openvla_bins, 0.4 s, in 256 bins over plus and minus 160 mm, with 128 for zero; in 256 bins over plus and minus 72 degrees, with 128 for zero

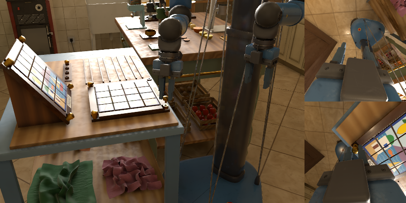R 48 -20 1013, -5 96 28, -96 -12 25, 20. L 357 -67 997, 2 89 46, -70 -32 63, 56. Base. Camera 1399, -1 -89 -46

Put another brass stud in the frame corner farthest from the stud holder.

128 130 128 128 128 128 0 128 128 128 128 128 128 153 128 128 128
